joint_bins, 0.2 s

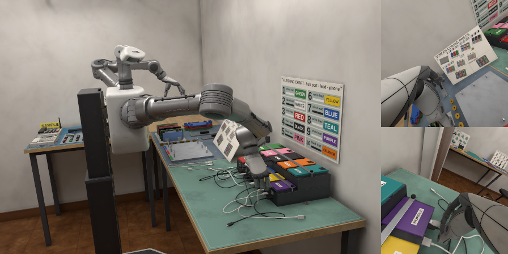R joints 85 77 -104 104 -109 79 -28, 541 -425 66, 19 12 -97, -14 -98 -15, 0, tips 18 39 122, 22 53 123, 7 48 68, -11 47 61. L joints 77 138 -72 129 -70 52 -169, 355 448 333, 0 0 -100, -100 0 0, 104, tips 9 10 133, 25 -112 135, 6 -113 135, -11 -113 131. Torso joints 710. Base. Camera -4 -1508 633, 22 95 -24, 97 -24 -5

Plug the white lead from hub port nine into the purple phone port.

128 130 128 133 127 129 131 0 128 128 128 128 128 128 128 128 128 128 128 128 128 129 128 128 128 128 128 255 128 128 128 128 128 128 128 128 128 128 128 128 128 128 128 128
